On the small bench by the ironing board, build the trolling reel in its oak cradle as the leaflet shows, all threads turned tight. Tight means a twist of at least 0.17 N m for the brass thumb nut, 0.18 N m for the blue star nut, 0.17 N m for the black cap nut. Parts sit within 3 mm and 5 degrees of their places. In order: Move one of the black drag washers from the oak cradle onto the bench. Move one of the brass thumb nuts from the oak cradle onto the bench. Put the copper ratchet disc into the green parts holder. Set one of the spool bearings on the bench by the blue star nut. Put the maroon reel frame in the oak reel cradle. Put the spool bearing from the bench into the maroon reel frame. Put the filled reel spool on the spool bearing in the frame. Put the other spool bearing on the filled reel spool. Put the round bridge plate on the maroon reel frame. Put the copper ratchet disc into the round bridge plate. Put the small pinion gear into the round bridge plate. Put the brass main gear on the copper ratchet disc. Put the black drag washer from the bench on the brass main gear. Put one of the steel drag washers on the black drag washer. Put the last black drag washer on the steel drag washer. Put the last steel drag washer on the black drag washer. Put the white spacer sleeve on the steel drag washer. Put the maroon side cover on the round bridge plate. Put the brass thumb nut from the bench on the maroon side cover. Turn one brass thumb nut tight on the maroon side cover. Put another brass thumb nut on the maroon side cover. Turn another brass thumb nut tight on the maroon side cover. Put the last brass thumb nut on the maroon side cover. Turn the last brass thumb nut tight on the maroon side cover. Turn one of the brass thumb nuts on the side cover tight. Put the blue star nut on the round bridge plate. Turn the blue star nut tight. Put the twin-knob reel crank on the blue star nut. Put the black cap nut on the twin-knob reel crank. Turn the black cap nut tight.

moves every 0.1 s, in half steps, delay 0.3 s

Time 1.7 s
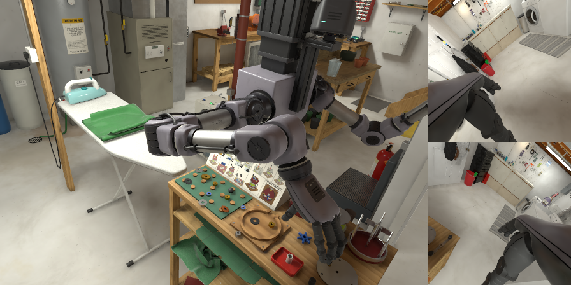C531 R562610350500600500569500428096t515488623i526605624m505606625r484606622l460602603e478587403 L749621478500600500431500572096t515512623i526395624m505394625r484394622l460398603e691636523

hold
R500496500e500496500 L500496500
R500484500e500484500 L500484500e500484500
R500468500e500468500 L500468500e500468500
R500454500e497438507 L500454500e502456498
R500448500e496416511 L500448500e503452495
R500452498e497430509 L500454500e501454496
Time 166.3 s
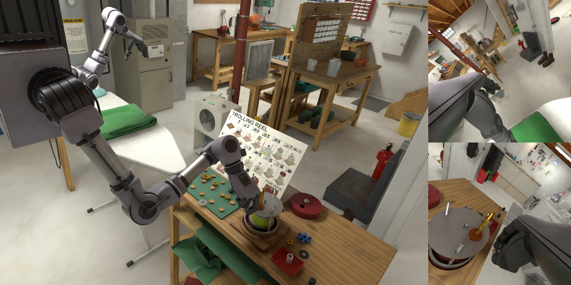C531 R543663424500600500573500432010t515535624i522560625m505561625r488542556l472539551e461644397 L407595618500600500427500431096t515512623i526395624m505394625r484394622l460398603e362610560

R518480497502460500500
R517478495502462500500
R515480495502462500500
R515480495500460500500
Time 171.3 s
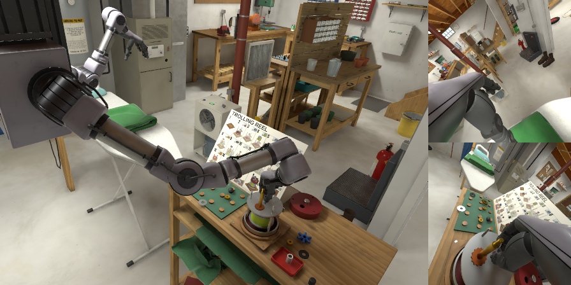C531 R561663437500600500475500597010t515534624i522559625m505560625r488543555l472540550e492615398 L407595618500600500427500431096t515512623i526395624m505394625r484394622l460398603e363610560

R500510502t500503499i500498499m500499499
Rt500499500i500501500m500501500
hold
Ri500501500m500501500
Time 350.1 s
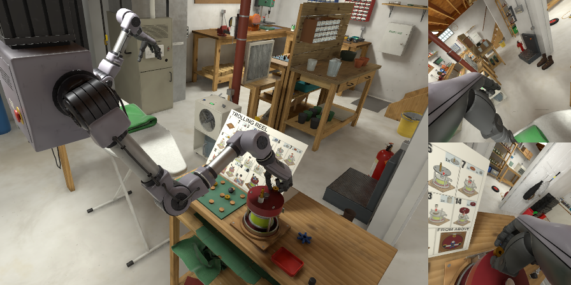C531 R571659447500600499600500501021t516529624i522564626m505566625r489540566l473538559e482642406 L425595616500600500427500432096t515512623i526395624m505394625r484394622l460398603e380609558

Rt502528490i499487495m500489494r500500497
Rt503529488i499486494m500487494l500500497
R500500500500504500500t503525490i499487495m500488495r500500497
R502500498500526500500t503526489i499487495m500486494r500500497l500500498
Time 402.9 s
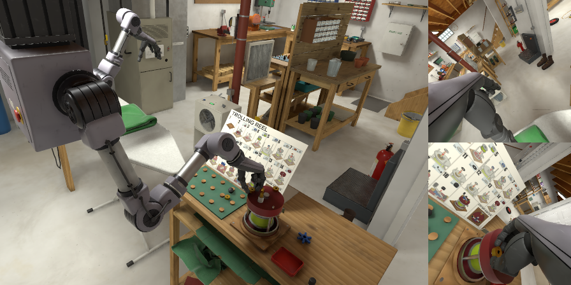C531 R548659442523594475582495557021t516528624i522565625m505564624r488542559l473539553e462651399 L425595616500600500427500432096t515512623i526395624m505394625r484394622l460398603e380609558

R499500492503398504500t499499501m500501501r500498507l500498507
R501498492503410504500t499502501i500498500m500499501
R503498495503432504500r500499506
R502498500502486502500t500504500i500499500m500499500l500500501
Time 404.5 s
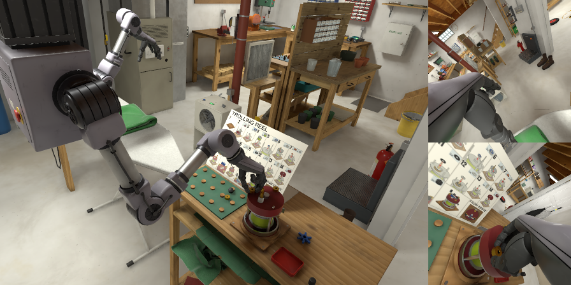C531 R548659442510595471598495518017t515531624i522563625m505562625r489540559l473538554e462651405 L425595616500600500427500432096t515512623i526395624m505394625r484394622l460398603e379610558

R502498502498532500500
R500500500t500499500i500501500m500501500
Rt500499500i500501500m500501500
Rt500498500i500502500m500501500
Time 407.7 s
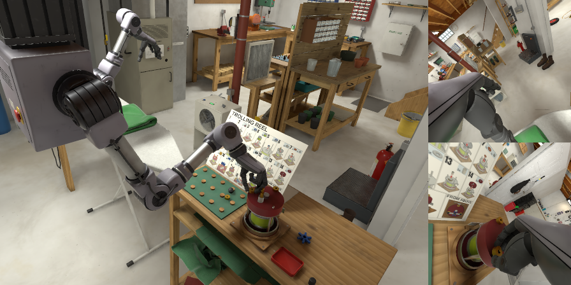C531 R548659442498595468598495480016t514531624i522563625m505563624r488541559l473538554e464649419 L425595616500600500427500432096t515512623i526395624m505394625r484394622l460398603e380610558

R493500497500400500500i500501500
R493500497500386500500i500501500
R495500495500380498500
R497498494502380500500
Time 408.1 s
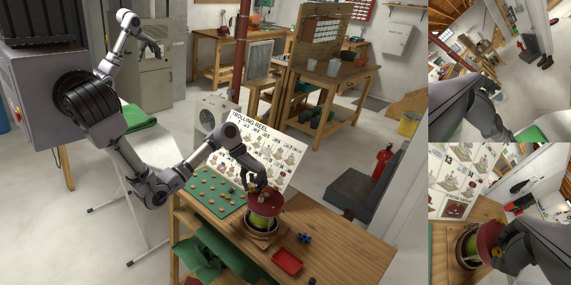C531 R548659442503594467600495497020t515529624i522564625m505564624r489541561l473538555e464649420 L425595616500600500427500432096t515512623i526395624m505394625r484394622l460398603e380609558

R495498493502380500500
R495498493502386502500t500501499
R495500495503390504500
R499498494503398504500t500501500m500501501r500499505l500500504
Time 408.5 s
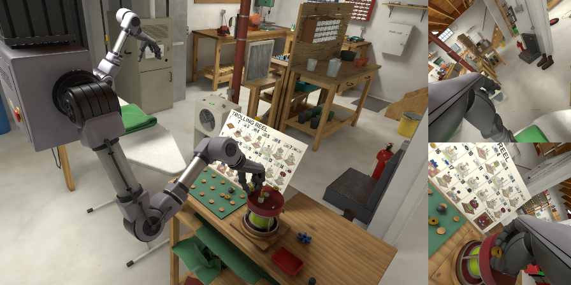C531 R548659442528594480568495573021t515528624i522565625m505564624r489541561l473538555e465649388 L425595616500600500427500432096t515512623i526395624m505394625r484394622l460398603e380609558

R501498494503408504500t500501500
R501498496503432504500t501512498i500495499m500496499r500500502l500500502
R502498500502484502500t502522493i499490497m500490496r500500497l500500498
R501500504502540502500t503524492i499489497m500489496r500500497
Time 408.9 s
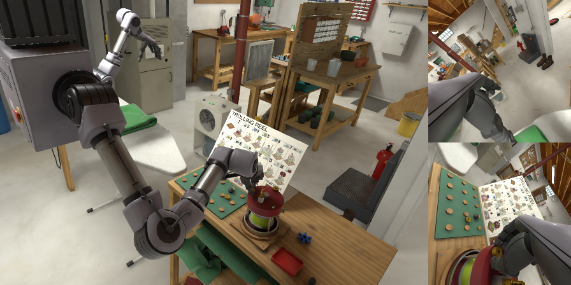C531 R548659442534594504499497600021t515529624i522565625m505564624r489540563l473538557e482622354 L425595616500600500427500432096t515512623i526395624m505394625r484394622l460398603e380609558

R499500506502578502500t502521493i499489497r500500497l500500498
R499498508502594500500t502517494i499491497m500492497r500500497l500500498
R501500508502604498500t502515495i499492498m500493498l500500498
R505500507502614498500t502512496i500494498m500495498r500501497l500500498
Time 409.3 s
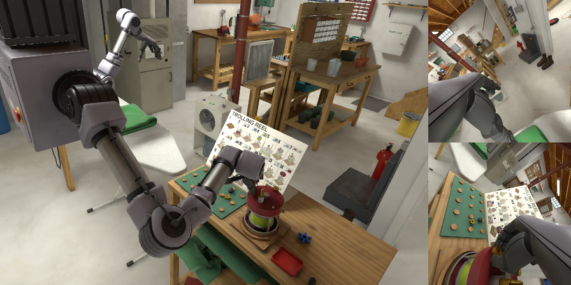C531 R548659441533594504499496600015t515533623i522563624m505562624r489540562l473538556e486617352 L425595616500600500427500432096t515512623i526395624m505394625r484394622l460398603e380609558

R507498507500618500500t501509497i500496499m500497499r500501497l500501498
R507500507498620500500t501508498i500497499l500501498
R507500505496622501500t500508498m500499499r500501498l500501498
R507500505496626501500l500501498
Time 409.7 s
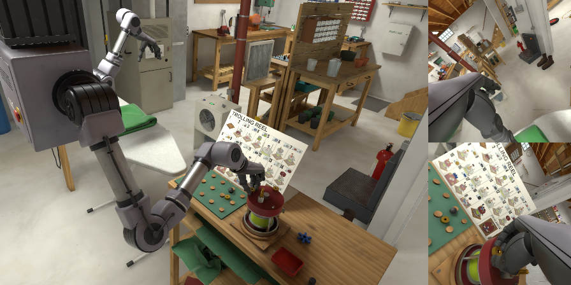C531 R548659442527595483567494574015t515532624i522563625m505562624r489541559l473538554e469643374 L425595616500600500427500432096t515512623i526395624m505394625r484394622l460398603e379610558

R507498503496614499500t500504499i500499500m500499500l500500499
R506498501496592499500t501500500i500499500m500499500r500499501l500500501
Rt501499500i500501500m500499500
R500498500498488498500m500500499
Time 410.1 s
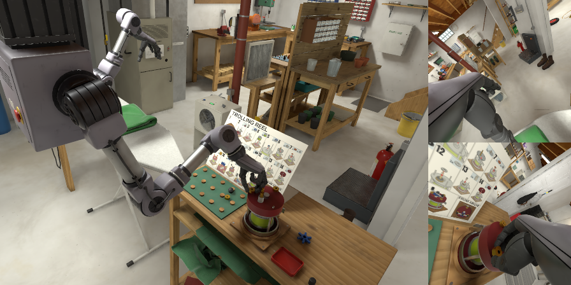C531 R548659443503595469600496497017t514531624i522562624m505563624r488542556l473539552e463650414 L425595616500600500427500432096t515512623i526395624m505394625r484394622l460398603e379610558

R494500499500434500500t501500500i500502500m500501500
R491502497500400500500
R493500495500384500500m500501500
R495500495500378498500
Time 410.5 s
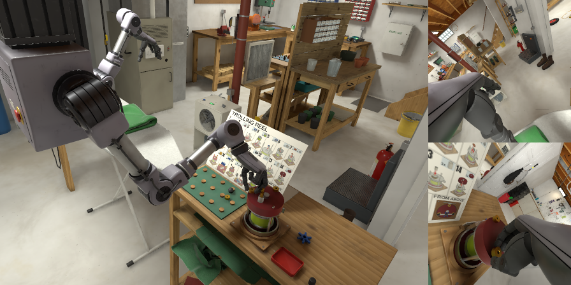C531 R549658443498595467598495479019t515529624i522564625m505563624r488541557l473539553e466647423 L425595616500600500427500432096t515512623i526395624m505394625r484394622l460398603e380609558

R497498494502378498500i500499500
R495498495502382500500
R493498495502386502500t499500499
R495500495503390504500
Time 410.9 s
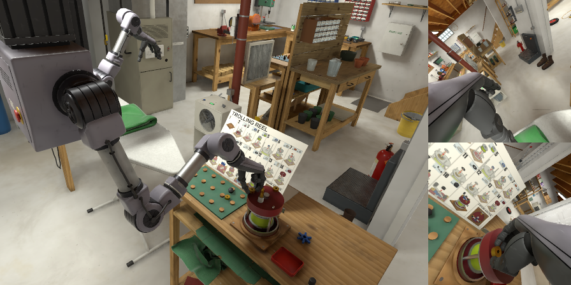C531 R549659442523594475582495558021t516528624i522565625m505564624r488541557l473539553e462651398 L425595616500600500427500432096t515512623i526395624m505394625r484394622l460398603e380609558

R497500494503396504500t499500500m500500501r500499509l500499507
R501498494503410504500t500502500m500501501
R501498494503430504500t501512498i500495499m500496499r500500505l500499504
R502498500502484502500t502522493i499490497m500491496r500501498l500500498
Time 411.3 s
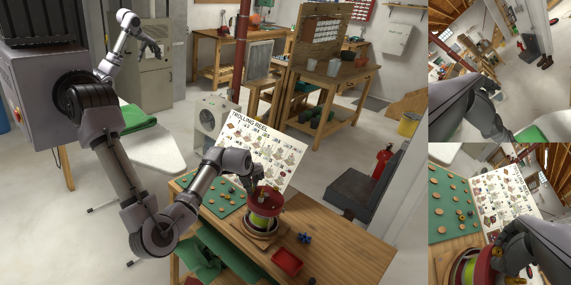C531 R548659442534594498516496599021t515528623i522564625m505564624r488541558l473539553e478630359 L425595616500600500427500432096t515512623i526395624m505394625r484394622l460398603e380609558

R501498504502540502500t502523492i499489497m500490496r500500497
R499500506502578502500t502519494r500500497
R499498508502594500500t502516495i499491498r500500497l500500498
R502498510500604498500t502514496i499492498m500493498l500500498
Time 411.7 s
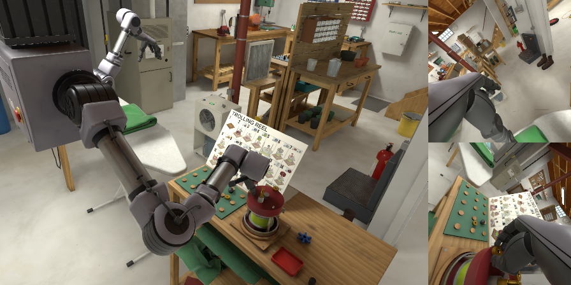C531 R548659441532594509485496599015t515532623i522563625m505563624r489540563l473538557e487615352 L425595616500600500427500432096t515512623i526395624m505394625r484394622l460398603e380609558

R505498507500614498500t502512496i500494498m500495498r500500497l500500498
R507498507500618500500t501509497i500496498m500497499r500501497l500501498
R507500505500624500500t500507498i500497499m500498499l500501498
R507498505498626500500t500506498m500499500r500501498l500501498
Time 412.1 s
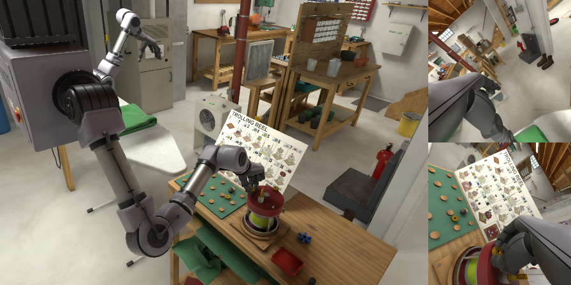C531 R548659442530595488550495586015t515532624i522562625m505562624r489540560l473538555e474636365 L425595616500600500427500432096t515512623i526395624m505394625r484394622l460398603e379610558

R507498505496624499500t500509498r500501499l500501498
R507498503496612499500t500504499i500498500l500500499
R504498501496592499500t501500500i500500499m500499500r500500501l500500501
R504498499496564501500t501499500i500500499m500500499r500499501
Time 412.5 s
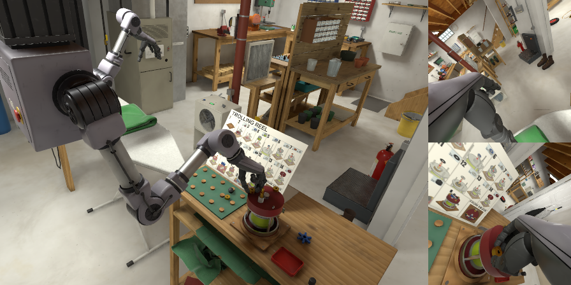C531 R548659442509595471598496517017t515531624i522563625m505563625r488541557l473539552e462651405 L425595616500600500427500432096t515512623i526395624m505394625r484394622l460398603e379610558

R502498500498532500500t500499500i500501499
Rt500499500i500501500m500501499
hold
hold
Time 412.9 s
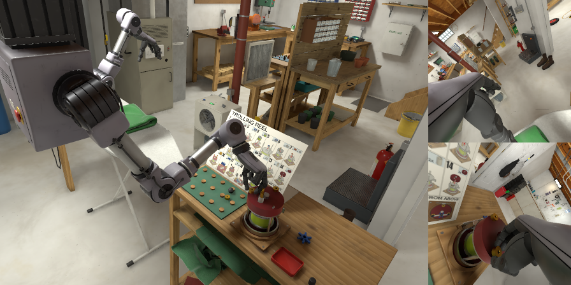C531 R549659442492595469592495461019t515529624i522564624m505564625r488541558l473539553e468646425 L425595616500600500427500432096t515512623i526395624m505394625r484394622l460398603e380610558

R498500500498470500500
R496500501500438500500
R493502497500410500500i500499500
R493502497500392500500i500500501r500500502l500499501
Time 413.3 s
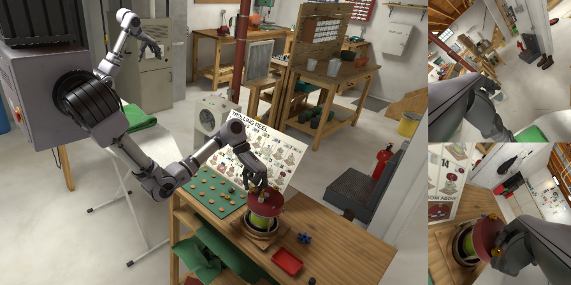C531 R549658442492595468592495461021t515529624i522565624m505564624r488541558l473539553e469646426 L425595616500600500427500432096t515512623i526395624m505394625r484394622l460398603e380609558

R493502495500378500500t500499500m500501500l500499502
R495500493502378498500m500501501
R495498495502380500500i500501500r500500502l500500502
R493498495502382502500
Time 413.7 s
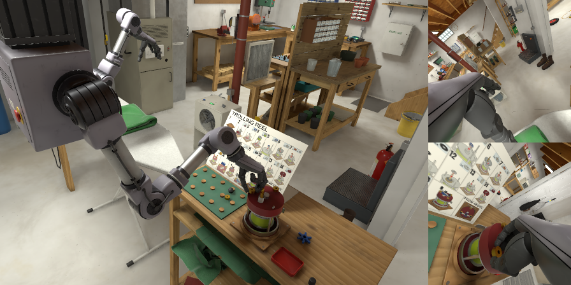C531 R548659442513594469596496528021t515529624i522565625m505564624r488541559l473538554e462651411 L425595616500600500427500432096t515512623i526395624m505394625r484394622l460398603e380609558

R495498495502388502500r500499502
R497500492503398504500r500499502l500500501
R499500494503408504500t500502500i500497500m500498500r500499505l500499504
R501500494503418504500i500499500m500499500r500500504
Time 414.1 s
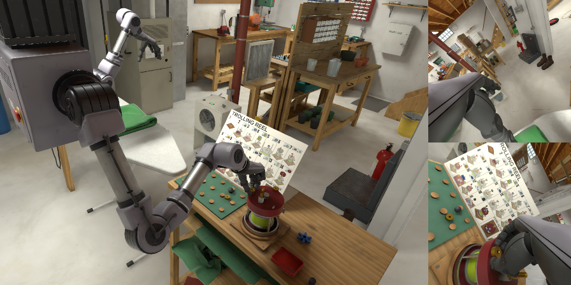C531 R548659442533594489542496591023t515528624i522565625m505565625r489541561l473538556e471641371 L425595616500600500427500432096t515512623i526395624m505394625r484394622l460398603e380609558

R502498498505448503500t501509498i500495499m500496499r500501501l500500501
R500498500502506502500t501517495i499492497m500492497r500500497l500500497
R499500504500558502500r500500497l500500497
R497500509502586500500t501514496i499492498r500500497l500500498
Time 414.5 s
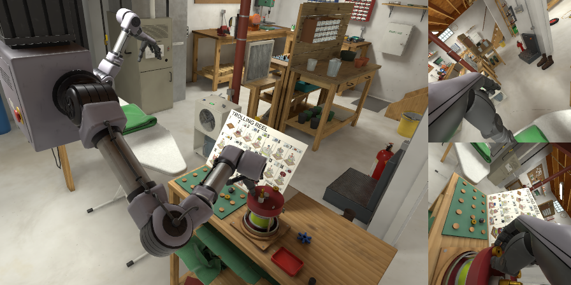C531 R548659441532594510481496598020t515529624i522564625m505564625r489540565l473537559e486616352 L425595616500600500427500432096t515512623i526395624m505394625r484394622l460398603e380609558

R499498508502598500500t502512497r500500497l500500498
R503498508502608498500i499494498m500495498l500500498
R505500507500614498500t502510497i500494498r500501497l500500498
R505500507498620500500t501509497i500495498m500497499r500501497l500501498
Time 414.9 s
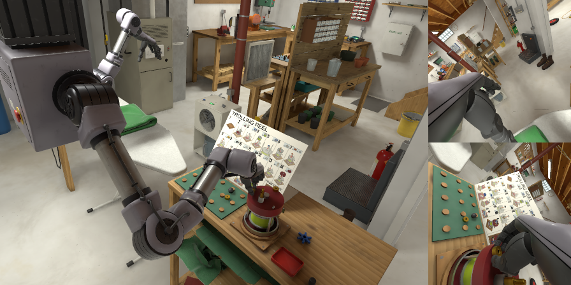C531 R548659442533594497522495597016t514532623i522563625m505562624r489540562l473538556e481624354 L425595616500600500427500432096t515512623i526395624m505394625r484394622l460398603e380609558

R505498505498624500500i500496499m500498499l500501498
R505498505498624500500t501509498r500501498l500501498
R507500503496620499500t501507498i500497499
R507498503496602499500t500502500i500498500m500499500r500501500l500500501
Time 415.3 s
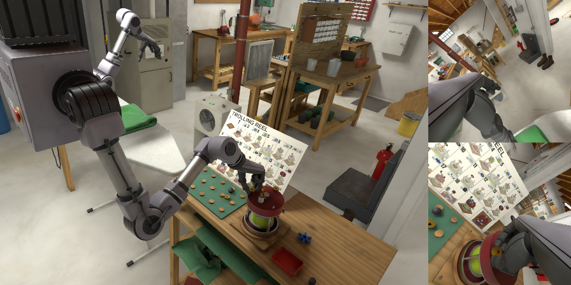C531 R548659442520595476586495550016t515531624i522563625m505562624r488541558l473538554e464649390 L425595616500600500427500432096t515512623i526395624m505394625r484394622l460398603e379610558

R504498501496580499500t500499500i500499500r500499501
R502498500498524500500i500501500m500501500
R498500500498466500500t500499500
R493502497498418500500
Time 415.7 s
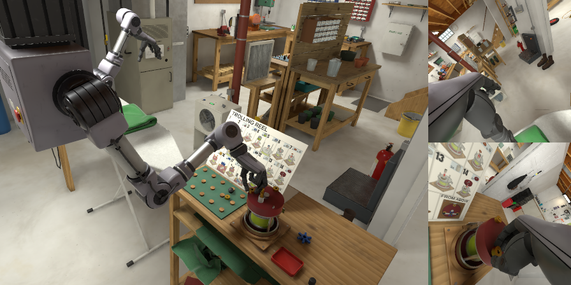C531 R549659442497595468597495475018t515530624i522563625m505563625r488542557l473539553e465648420 L425595616500600500427500432096t515512623i526395624m505394625r484394622l460398603e380610558

R491502497500392500500i500501500
R493500495500380500500
R495498495500378498500
R495498495502380500500
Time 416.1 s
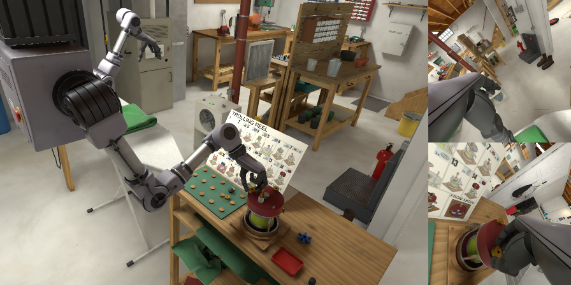C531 R548659442506594467600495505020t515529624i522564625m505563624r488541558l473539554e463650418 L425595616500600500427500432096t515512623i526395624m505394625r484394622l460398603e380609558

R495498495502380502500i500499500
R495498495502390502500m500501500
R495500495503396504500
R497500494503404504500t500502500m500499501r500499508l500499506
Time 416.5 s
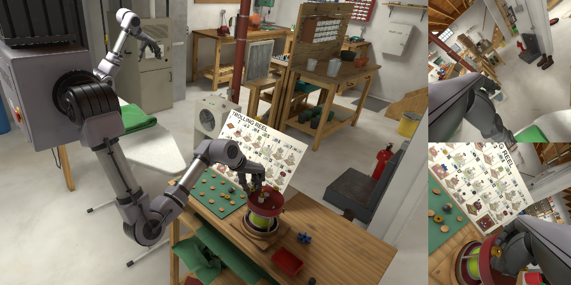C531 R548659442529594482562496579021t515529624i522565625m505563624r488541558l473539554e466647383 L425595616500600500427500432096t515512623i526395624m505394625r484394622l460398603e380609558

R503500493503416504500t500505499i500499500m500499500
R503498495505446503500t501512497i500495499m500495499r500500504l500500503
R500498500502500502500t502518494i499491497m500492496r500501498l500500498
R499498504500552502500t501516495i499492498m500493497r500500497
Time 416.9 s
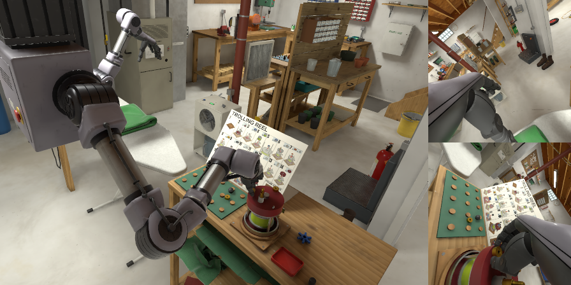C531 R548659441533594505494497600020t515529624i522564625m505564625r489540561l473538556e483620353 L425595616500600500427500432096t515512623i526395624m505394625r484394622l460398603e380609558

R499500508502584500500t501513496r500500497l500500498
R501498508502598500500i500494499r500500497l500500498
R503498508502606498500t501511497m500494498l500500498
R507498507500614498500t501510497i500495498r500501497l500500498
